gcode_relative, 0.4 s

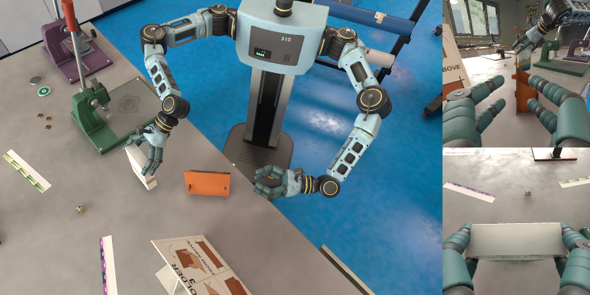R 671 -326 159, 63 -43 -65, -56 -83 0, 104, tips 19 -60 131, 19 60 131, -19 59 132, -19 -59 132. L 620 73 136, 22 -97 0, -97 -22 -2, 31, tips 19 23 131, 19 -23 131, -19 -23 131, -19 23 131. Base. Camera 1109 90 1060, -52 -16 -84, -30 96 1

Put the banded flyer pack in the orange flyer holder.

T1 G91 G1 X-1.0 Y4.7 Z8.9 A0.0 B0.0 C0.0 S89.3
T2 G91 G1 X0.0 Y0.0 Z0.0 A0.0 B0.0 C0.0 S30.6
